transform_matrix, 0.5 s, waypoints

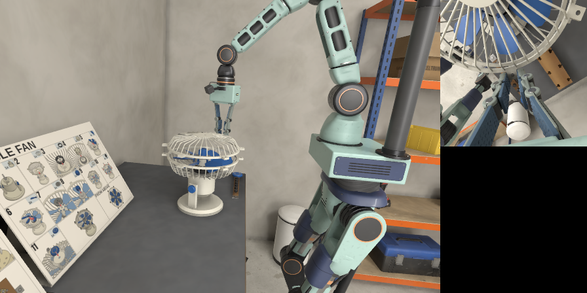R 439 -32 233, -1 0 -100, 93 -38 -1, 16. Base. Camera 369 941 449, 7 -96 -26, -99 -10 7
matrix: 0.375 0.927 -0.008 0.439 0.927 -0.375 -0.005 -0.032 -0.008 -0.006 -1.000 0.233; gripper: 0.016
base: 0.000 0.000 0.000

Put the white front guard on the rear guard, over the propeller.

matrix: 0.377 0.926 -0.010 0.439 0.926 -0.377 0.000 -0.034 -0.004 -0.009 -1.000 0.227; gripper: 0.000
